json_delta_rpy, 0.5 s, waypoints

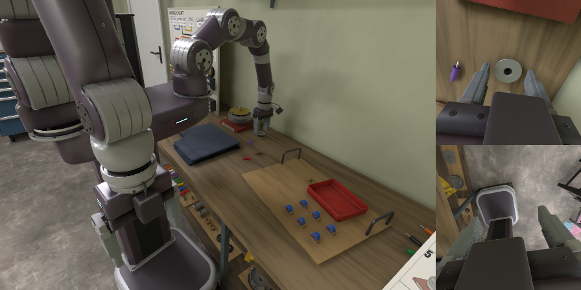R 376 -170 236, 0 0 -100, 0 -100 0, 94. L 54 628 36, 0 0 -100, 18 98 0, 58. Base. Camera 627 -252 555, -61 60 -51, 70 72 1

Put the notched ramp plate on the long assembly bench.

{"right": {"position": {"x": 0.3, "y": -0.4, "z": -0.2}, "rotation": {"roll": 0.1, "pitch": 0.0, "yaw": 0.0}}, "left": {"position": {"x": -30.0, "y": 2.8, "z": 103.6}, "rotation": {"roll": -0.1, "pitch": 0.0, "yaw": 0.0}}, "base": {"forward": 0.1, "left": -0.3, "turn_left": 0.0}}
